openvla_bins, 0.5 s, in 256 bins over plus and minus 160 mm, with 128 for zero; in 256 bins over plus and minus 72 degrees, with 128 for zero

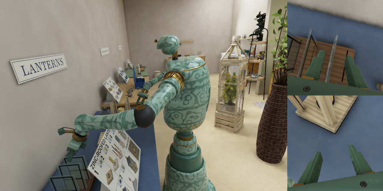R -46 85 1558, -42 90 -13, -64 -19 74, 52. L -361 303 781, -43 85 30, 0 -33 94, 40. Base. Camera 689, -10 -94 -33

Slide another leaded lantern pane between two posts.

128 128 128 128 128 128 121 128 132 130 128 128 128 0 128 128 128
